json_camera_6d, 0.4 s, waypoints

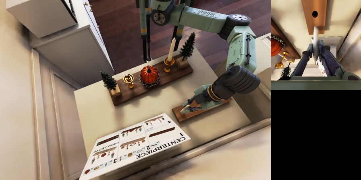R 243 82 588, -29 46 84, 28 88 -38, 16. Base. Camera 754, -12 -36 -93
{"arm": {"position": [0.243, 0.082, 0.588], "rotation": [0.912, -0.127, 0.389, 0.284, 0.881, -0.378], "gripper": 0.016}, "base": [0.000, 0.000, 0.000]}

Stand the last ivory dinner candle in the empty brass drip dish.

{"arm": {"position": [0.243, 0.080, 0.583], "rotation": [0.912, -0.127, 0.389, 0.284, 0.881, -0.379], "gripper": 0.008}, "base": [0.000, 0.000, 0.000]}
